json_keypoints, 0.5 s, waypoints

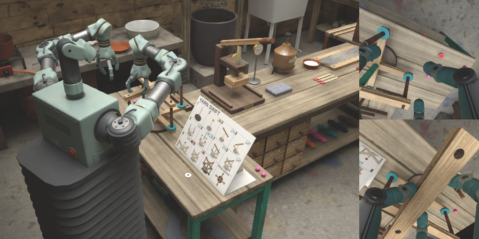R 463 124 1083, -1 1 -100, 17 98 0, 56, tips 0 -12 146, 38 29 146, -38 29 147. L 487 391 1092, -1 0 -100, -57 82 0, 82, tips 0 15 147, 56 -33 147, -57 -33 146. Base. Camera -604 -988 1959, 64 53 -56, 63 -77 -1
{"right": {"points": [464.4, 123.0, 1202.8, 456.7, 86.2, 1082.6, 470.0, 161.2, 1082.9], "thumb": [0.0, -12.3, 145.7], "index": [38.3, 28.9, 146.3], "middle": [-38.4, 28.7, 146.5]}, "left": {"points": [487.3, 391.2, 1211.8, 457.8, 432.9, 1092.0, 515.2, 349.2, 1091.7], "thumb": [0.0, 15.3, 146.6], "index": [56.4, -32.8, 146.5], "middle": [-56.8, -33.1, 146.5]}, "base": [0.0, 0.0, 0.000]}

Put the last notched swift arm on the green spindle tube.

{"right": {"points": [464.3, 122.6, 1203.1, 458.3, 93.2, 1082.9, 469.0, 153.5, 1083.2], "thumb": [0.0, -1.1, 140.5], "index": [38.2, 21.9, 146.2], "middle": [-37.7, 22.2, 146.4]}, "left": {"points": [487.3, 390.6, 1211.9, 457.9, 432.6, 1092.1, 515.4, 348.7, 1091.7], "thumb": [0.0, 16.2, 147.4], "index": [56.5, -33.3, 147.1], "middle": [-56.4, -33.4, 146.7]}, "base": [53.1, 113.1, -0.101]}
